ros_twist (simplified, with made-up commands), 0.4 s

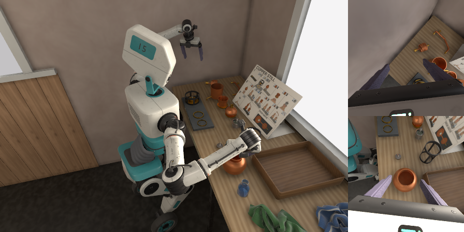R 261 -452 132, 29 41 -87, 82 -58 0, 101. L 530 317 272, 29 15 -95, 53 -85 3, 119. Base. Camera -290 -911 914, 35 70 -62, 87 -50 -6

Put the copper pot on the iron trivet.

right_twist: {linear: {x: 0.009, y: 0.016, z: -0.025}, angular: {x: 0.00, y: 0.00, z: 0.00}}
right_gripper: {position: 0.101}
left_twist: {linear: {x: 0.000, y: 0.000, z: 0.000}, angular: {x: 0.00, y: 0.00, z: 0.00}}
left_gripper: {position: 0.119}
cmd_vel: {linear: {x: 0.000, y: 0.000}, angular: {z: 0.000}}
